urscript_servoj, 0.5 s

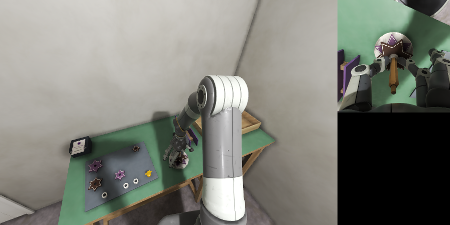R joints 8 30 9 119 -19 36 -121, 523 0 81, 0 0 -100, -49 87 0, 22, tips 0 -23 176, 30 98 175, 0 22 178, -30 98 175. Torso joints 774. Base. Camera 25 144 854, 77 -11 -63, -15 -99 0
servoj([0.1417, 0.5300, 0.1646, 2.0792, -0.3266, 0.6332, -2.1075])
rq_move(219)
set_thumb([0.000, -0.023, 0.176])
set_index([0.030, 0.098, 0.175])
set_middle([0.000, 0.022, 0.178])
set_ring([-0.030, 0.098, 0.175])
set_torso([0.774])
set_base([0.000, 0.000, 0.0000])

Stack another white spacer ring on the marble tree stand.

servoj([0.1417, 0.5328, 0.1643, 2.0791, -0.3262, 0.6286, -2.1061])
rq_move(203)
set_thumb([0.000, -0.029, 0.176])
set_index([0.030, 0.100, 0.175])
set_middle([0.000, 0.026, 0.178])
set_ring([-0.030, 0.099, 0.175])
set_base([0.000, 0.000, 0.0001])
